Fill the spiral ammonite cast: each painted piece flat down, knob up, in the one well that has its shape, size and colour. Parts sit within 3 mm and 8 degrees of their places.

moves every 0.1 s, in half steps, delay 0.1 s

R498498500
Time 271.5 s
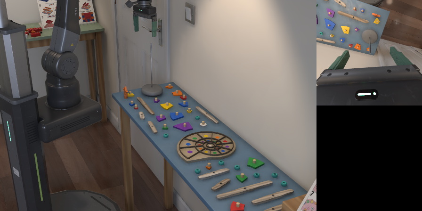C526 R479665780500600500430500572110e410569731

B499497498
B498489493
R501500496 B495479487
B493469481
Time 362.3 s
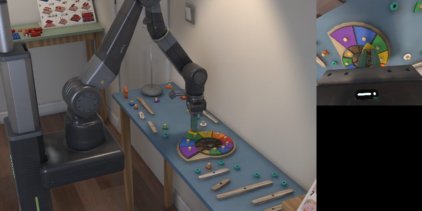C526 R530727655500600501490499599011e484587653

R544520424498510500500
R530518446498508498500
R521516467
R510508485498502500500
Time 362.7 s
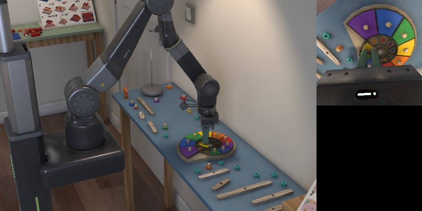C526 R539731639500600500497500600011e493592644

hold
R498498500
hold
hold
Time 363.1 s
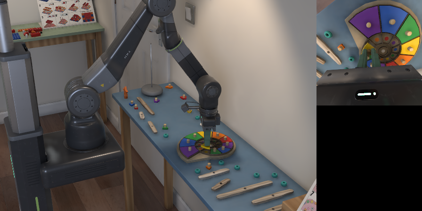C526 R540732638500600500497500600011e495593644

hold
R498500502
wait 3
R498502500
R498506502
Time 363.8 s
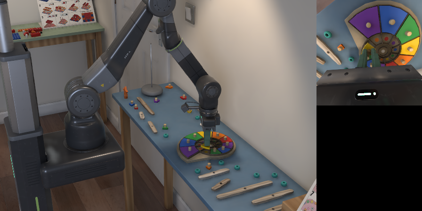C526 R540732638500600500497500600011e495593644

R498508502
R498510500
R498510500
R498510500
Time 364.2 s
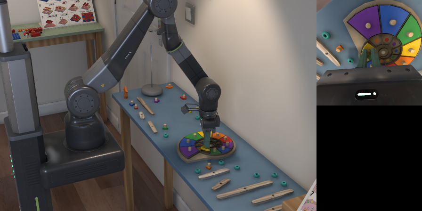C526 R540735639500600500497500600011e496594644

R498510500
R498510500
R500508500
R500508500
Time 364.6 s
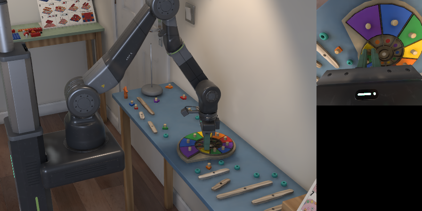C526 R540737639500600500497500600011e498596645

R498508500500500498510
R498504500500500500508
R498500500500500500500
hold
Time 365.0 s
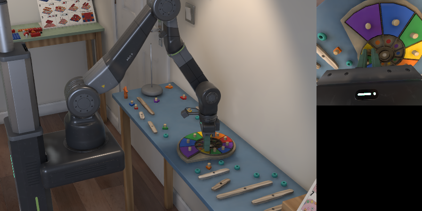C526 R540738639500600500497500600012e499597645

hold
hold
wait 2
R498480500
R497460504
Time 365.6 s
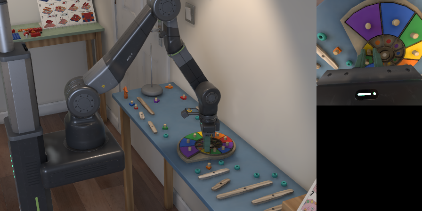C526 R540738639500600500497500600019e499597645

R491450519500502498500
R484448538500506498507
R478432566500510498500
R473418587500512498500
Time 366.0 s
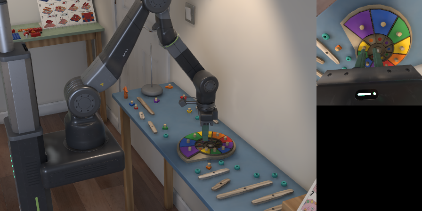C526 R538727645501600500501500600019e491590646

R469418601501512496500
R466426608501512496500
R465436614501512496500
R465444616500512498500
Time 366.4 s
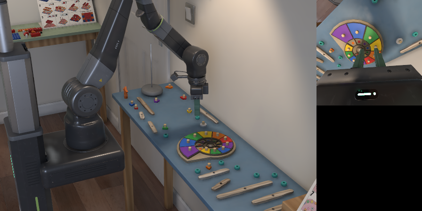C526 R531710667504600499510500600026e474581652

R466452620500512498500
R466456622500512498500
R466462624502512498500
R467466625502512498500
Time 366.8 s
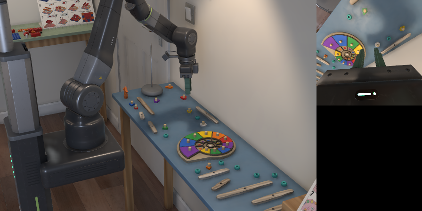C526 R524700694506600498519501598026e463578660

R467472627500512498500
R469476629500512500500
R469482629500510500500
R471488629502508498500
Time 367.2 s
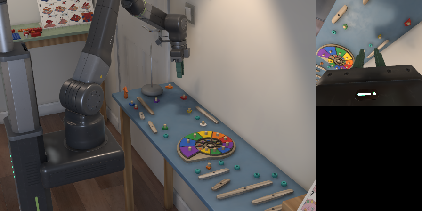C526 R518694722507600497528501596026e458581671

R471492629502508498500
R473496627500508498500
R475506628500504498500
R477514628501500496500
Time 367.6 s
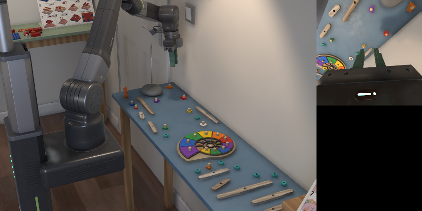C526 R512693751509600496534501594026e457590686

R482526625501496494500
R484538619499492494500
R489548600499490494500
R497552578499488492500
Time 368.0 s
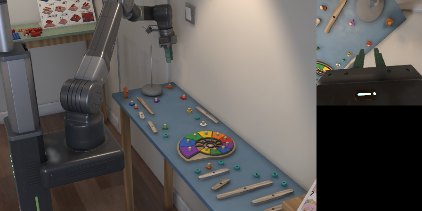C526 R508700779513599495530501595026e456607705

R499552561499486490500
R501556551499488490500
R502560541500492488500
R503562535500496488500
